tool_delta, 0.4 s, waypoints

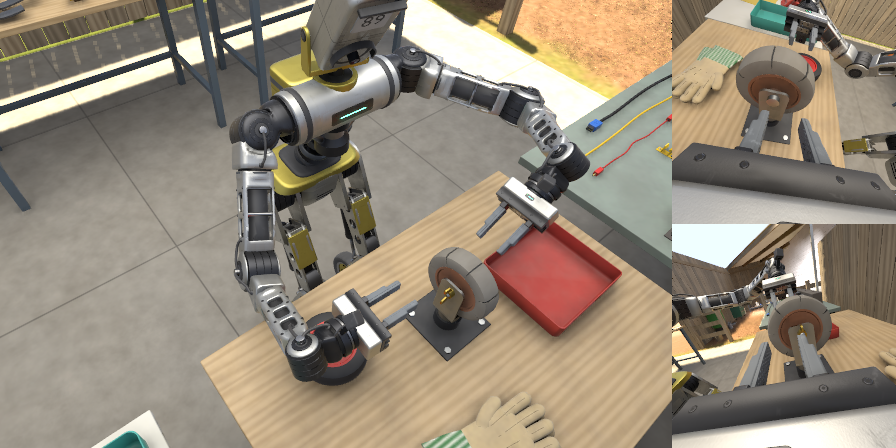R 145 738 436, 82 1 57, 57 1 -82, 38. L 336 727 562, -65 58 -50, -61 0 79, 42. Base. Camera 918, 2 77 63, 100 -3 0

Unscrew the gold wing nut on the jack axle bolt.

R471537518506501499500 L494480518501500499500 B500500500
